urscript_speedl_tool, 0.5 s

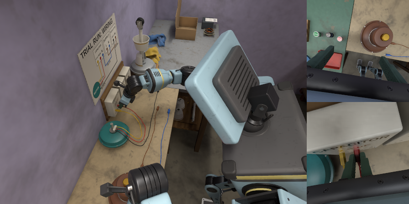R -205 839 781, -47 88 11, 21 -1 98, 13. L -70 624 176, -24 97 5, 23 0 97, 110. Base. Camera 922, -1 72 69, 100 2 0

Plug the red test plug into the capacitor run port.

speedl(in_tool([-0.004, 0.000, -0.004, 0.00, 0.01, 0.00]), a=5) # right
rq_move(200) # right
speedl(in_tool([0.000, 0.000, 0.000, 0.00, 0.00, 0.00]), a=5) # left
rq_move(0) # left
set_base([0.001, 0.000, 0.001])
